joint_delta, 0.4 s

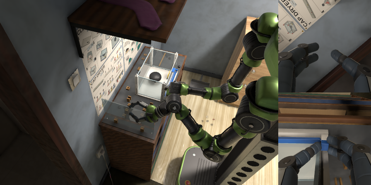R joints -15 -3 100 -41 -89 -80, 497 -192 859, 24 3 -97, -13 99 0, 8, tips 0 -13 145, 12 12 146, -12 12 146. L joints -10 2 134 -32 -95 -33, 596 207 1190, 97 -4 -26, -16 70 -70, 22, tips 0 21 145, 12 -19 146, -12 -19 146. Torso joints 706. Base. Camera 325 801 2105, 23 -60 -76, -93 -36 0

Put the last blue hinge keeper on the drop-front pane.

R500500498500501501507t500495500i500505500m500505500 L500500500500500500499t500500500i500500500m500500500 B500500500
